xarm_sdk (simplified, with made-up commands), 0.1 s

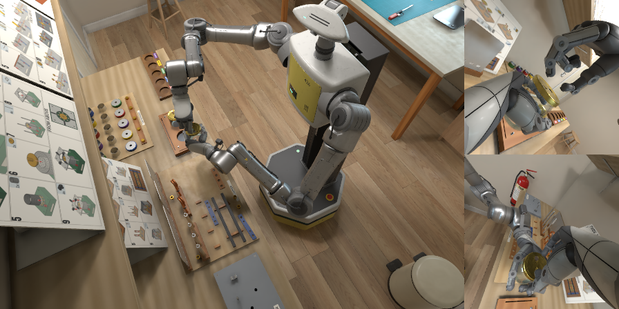R 581 -87 1094, -2 1 -100, 36 93 0, 19, tips 16 26 122, 17 75 123, 7 47 80, -11 44 72. L 571 -127 1030, -26 -96 -9, -96 26 0, 21, tips 14 -22 134, 25 -65 130, 3 -52 129, -12 -58 127. Base. Camera 652 682 2061, -14 -50 -85, -91 40 -8
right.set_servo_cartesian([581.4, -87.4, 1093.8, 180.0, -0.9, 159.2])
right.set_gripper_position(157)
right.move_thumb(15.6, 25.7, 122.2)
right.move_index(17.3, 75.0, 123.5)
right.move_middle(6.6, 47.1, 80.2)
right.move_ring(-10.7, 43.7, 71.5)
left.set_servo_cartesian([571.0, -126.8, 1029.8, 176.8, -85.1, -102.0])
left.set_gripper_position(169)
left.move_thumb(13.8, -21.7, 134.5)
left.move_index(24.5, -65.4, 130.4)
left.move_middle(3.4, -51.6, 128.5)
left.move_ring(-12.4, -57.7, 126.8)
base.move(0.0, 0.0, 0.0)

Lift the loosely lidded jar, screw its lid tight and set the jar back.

right.set_servo_cartesian([581.0, -86.9, 1092.8, 180.1, -1.0, 167.2])
right.set_gripper_position(90)
right.move_thumb(15.5, 29.7, 120.9)
right.move_index(18.4, 68.7, 121.4)
right.move_middle(6.6, 47.2, 78.7)
right.move_ring(-10.7, 43.7, 69.5)
left.set_servo_cartesian([570.8, -126.9, 1030.1, 177.0, -85.0, -102.2])
left.set_gripper_position(48)
left.move_thumb(17.9, -50.2, 129.5)
left.move_index(24.0, -56.8, 128.2)
left.move_middle(5.5, -43.8, 123.8)
left.move_ring(-11.1, -51.0, 124.3)
base.move(-0.1, 0.0, 0.0)
